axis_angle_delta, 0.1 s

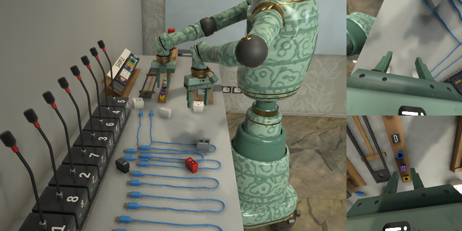R 497 95 866, 1 0 -100, -99 -15 -1, 34. L 290 339 906, 0 0 -100, 83 55 0, 63. Base. Camera 130 1512 1474, 19 -86 -47, -97 -22 1

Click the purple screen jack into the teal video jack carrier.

right position: 0.0 -0.1 0.0; rotation: 0.79 -0.62 -0.03 0.1
left position: -1.2 4.8 -0.6; rotation: 0.00 0.00 1.00 21.0
base: 0.0 0.0 0.0
